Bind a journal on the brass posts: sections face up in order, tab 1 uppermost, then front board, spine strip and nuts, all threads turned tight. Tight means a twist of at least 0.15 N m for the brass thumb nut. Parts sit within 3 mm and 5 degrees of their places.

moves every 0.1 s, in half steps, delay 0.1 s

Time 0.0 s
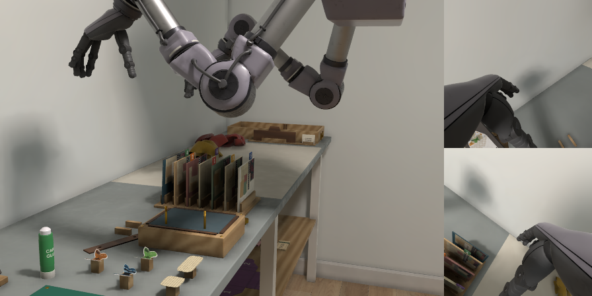C511 R488529619500600500405500532096t515488623i526605624m505606625r484606622l460602603e579525623 L437510528500600501595500469096t515512623i526395624m505394625r484394622l460398603e503516478

hold
R500494500 L500494500
R500482500e500482500 L500482500e500482500
R500470500e502468498 L500470500e502470500
R500472500e502468498 L500472500e504468499
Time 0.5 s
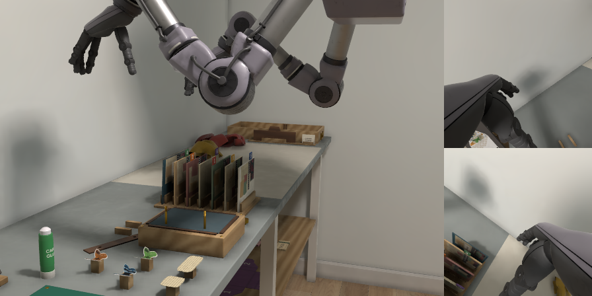C511 R489527619500600500405500532096t515488623i526605624m505606625r484606622l460602603e578524624 L437508528500600501595500469096t515512623i526395624m505394625r484394622l460398603e502515478

R500486500e502482498 L500486500e502484500
hold
hold
hold
B498503502
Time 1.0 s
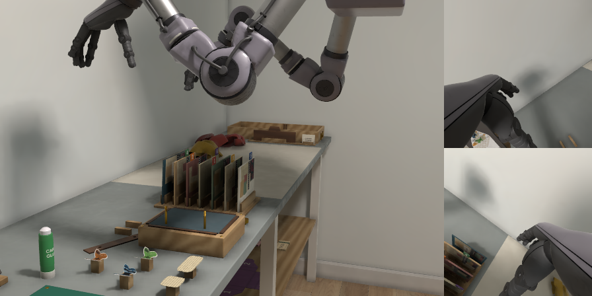C511 R489523619500600500405500532096t515488623i526605624m505606625r484606622l460602603e579519623 L437505528500600501595500469096t515512623i526395624m505394625r484394622l460398603e503510478

B493511508
B486522515
B479532521
B473540526
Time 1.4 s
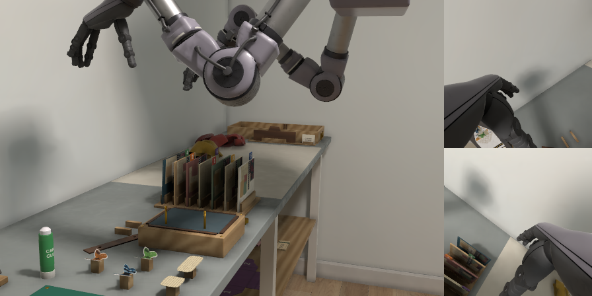C511 R488523615500600500405500530096t515488623i526605624m505606625r484606622l460602603e578519618 L437504523500600501595500470096t515512623i526395624m505394625r484394622l460398603e505510471

B468546531
B465550534
B463554537
B463554537
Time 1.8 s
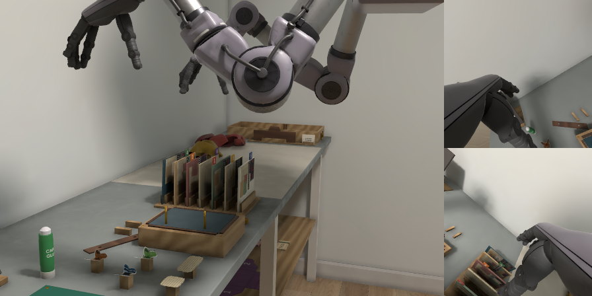C511 R488523582500600500402500521096t515488623i526605624m505606625r484606622l460602603e577519596 L447504486500600501598500480096t515512623i526395624m505394625r484394622l460398603e518510443

B463553537
B466550534
B470544530
B475537526
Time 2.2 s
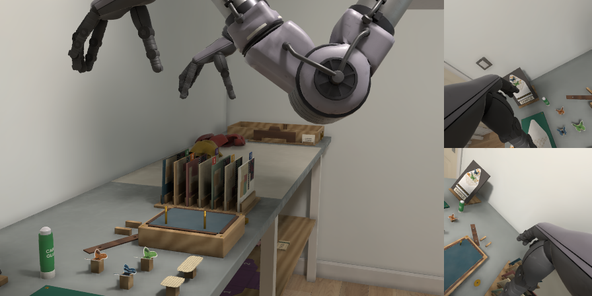C511 R491523549500600500401500511096t515488623i526605624m505606625r484606622l460602603e579519569 L459505450500600501599500489096t515512623i526395624m505394625r484394622l460398603e536510410

B481528520
B487519513
hold
hold
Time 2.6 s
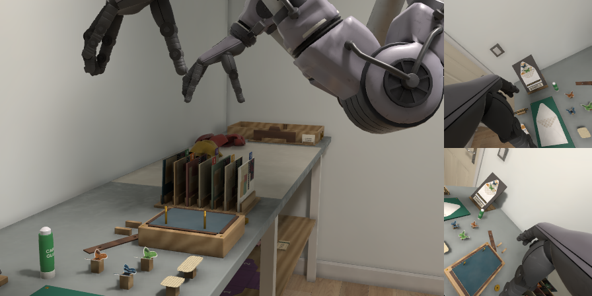C511 R496523525500600500400500504096t515488623i526605624m505606625r484606622l460602603e581519554 L471505423500600501600500496096t515512623i526395624m505394625r484394622l460398603e549510393

hold
hold
hold
hold
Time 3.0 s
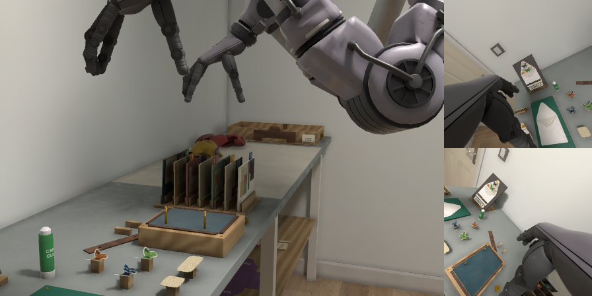C511 R496523525500600500400500504096t515488623i526605624m505606625r484606622l460602603e581519554 L471505423500600501600500496096t515512623i526395624m505394625r484394622l460398603e549510393

R500494486487500502500t500501500i500499500m500499500r500499500l500499500
R502488468471502503500t500504501i500496501m500495500r500496500l501497502
R503478448449506503500t500507501i499493501m500492500r501492500l501495503
R504466432431508502500t500510501i499491501m500490500r501490500l502493504
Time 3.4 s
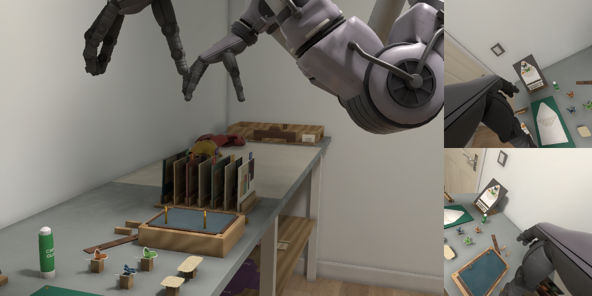C511 R496522521499599490400499504096t515489623i526604625m505605625r484605622l461601604e582519555 L471505423500600501600500497096t515512623i526395624m505394625r484394622l460398603e549510393

R509450428419510498500t500511500i499489500m500489500r501489500l501493503
R512438435414512493500t500511500i499489500m500489500r501489500l502493503
R513430450413512485500t500511500i499490500m500489500r501489500l502492502
R513424462414514481500t500511500i499490500m500489500r501489500l502491502
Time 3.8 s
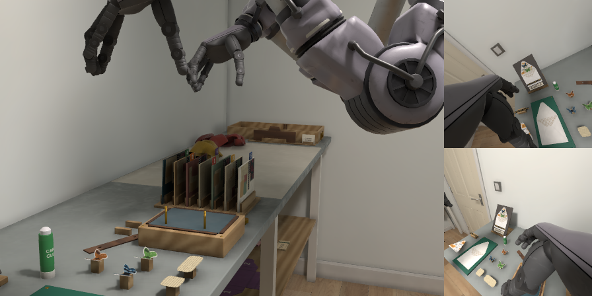C511 R497511505497579439401505511074t515502624i524591626m505592625r485592622l462593608e585517561 L471504423500600501600500497096t515512623i526395624m505394625r484394622l460398603e549510393

R508418477413516474500t500512500i499490500m500489500r501489500l502490501
R506418491414514470500t500511500i499489500m500489500r501489500l502491500
R501418506417514467500t500510500i499489500m500489500r501489500l502490500
R497418518417514463500t500509500i499489500m500488500r501489500l502490500
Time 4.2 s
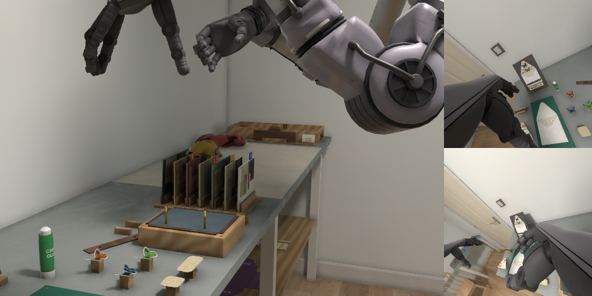C511 R499492498498529404405529511048t515515624i523578626m505578625r486578622l465580610e588515567 L471505423500600501600500497096t515512623i526395624m505394625r484394622l460398603e549510393

R490422531420512461500t500509500i499494500m500490500r500495500l502490500
R484428542422512460500t500508500i499494500m500495500r500495500l501495500
R480434555422512458500t500503500i500496500m500497500r500496500l501496500
R474440564421512455500i500498500m500499500l501497500
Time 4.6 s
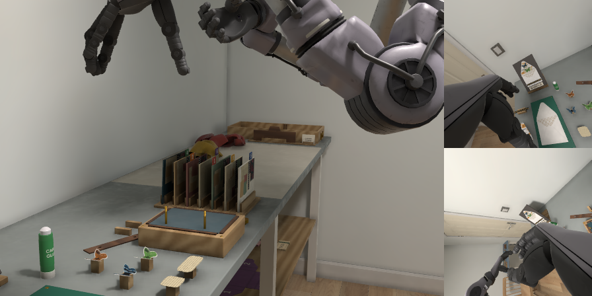C511 R497473504489473404418556494026t515526624i522568626m505566625r487569622l467569610e591513571 L471505423500600501600500497096t515512623i526395624m505394625r484394622l460398603e549510393

R471452572423510454500t500505499i500496499m500497500
R466460577425508454500t500501500i500499500m500499500
R463472585425508454500t500502500i500498500
R462482589423510454500i500501500m500501500
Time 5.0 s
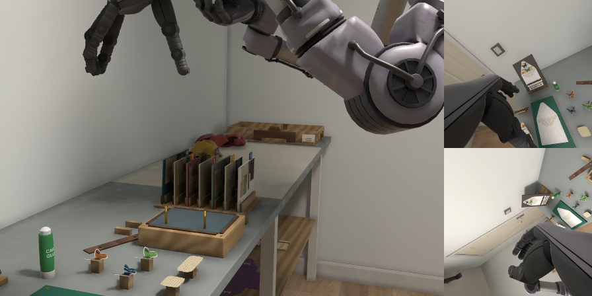C511 R492462518469437429435569467021t515529624i522564625m505564625r488565622l468566610e594510575 L471505423500600501600500497096t515512623i526395624m505394625r484394622l460398603e549510393

R462494587429508455500
R463500585432508458500
R472502566447506468500
R482504542465504480500
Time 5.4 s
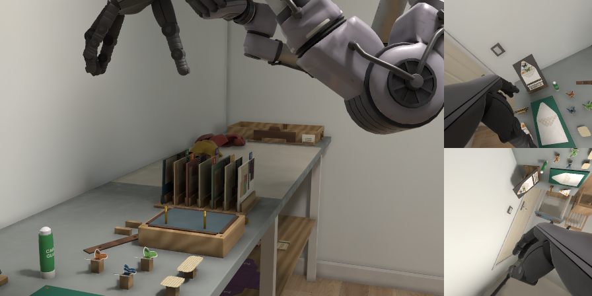C511 R481458541439425475456558431021t515529624i522565625m505565625r488565622l468566610e596508578 L471505423500600501600500497096t515512623i526395624m505394625r484394622l460398603e549510393

R493504519483502491500
hold
R500500500
hold
